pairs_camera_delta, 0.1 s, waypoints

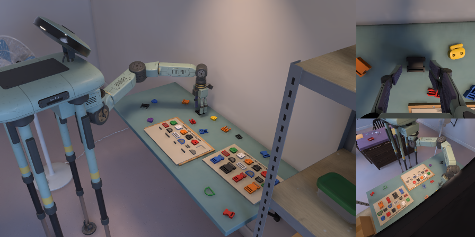R 131 -66 1910, -1 83 56, 51 48 -71, 64. Base. Camera 1042, 0 -83 -55

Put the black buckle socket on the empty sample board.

position x=+0 y=+8 z=+6 rotation rx=+0.1 ry=+0.1 rz=+0.4 | base forward=+0 left=+0 turn_left=+0.0
